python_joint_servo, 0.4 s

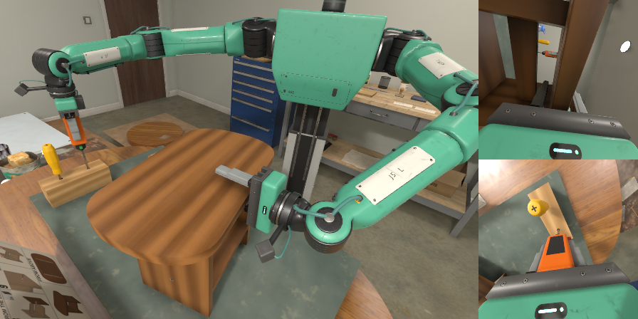R joints 69 71 -70 71 -96 88 32, 585 -651 398, 0 0 -100, -55 -83 0, 42. L joints 85 14 -116 58 27 61 -30, 691 -89 472, -17 -99 0, -1 0 100, 40. Torso joints 813. Base. Camera 1054 76 772, -80 -29 -53, -38 92 6
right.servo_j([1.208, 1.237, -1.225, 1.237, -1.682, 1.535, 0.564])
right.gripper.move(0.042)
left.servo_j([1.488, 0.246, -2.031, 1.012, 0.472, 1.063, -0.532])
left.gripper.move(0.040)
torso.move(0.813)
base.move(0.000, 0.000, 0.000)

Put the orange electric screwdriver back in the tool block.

right.servo_j([1.142, 1.218, -1.239, 1.209, -1.682, 1.450, 0.556])
right.gripper.move(0.032)
left.servo_j([1.481, 0.327, -2.028, 1.001, 0.432, 1.147, -0.519])
